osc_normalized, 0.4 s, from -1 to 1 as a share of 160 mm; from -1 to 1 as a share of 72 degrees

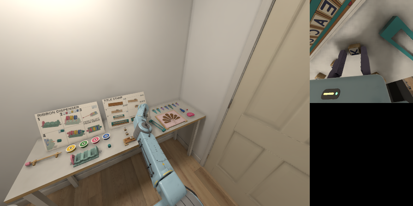R 796 -156 23, 16 -9 -98, -47 -88 0, 37. Camera 20 142 729, 76 -41 -50, -47 -88 0

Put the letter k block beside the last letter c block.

[0.005, 0.006, -0.008, 0.000, 0.000, 0.000, 0.43]
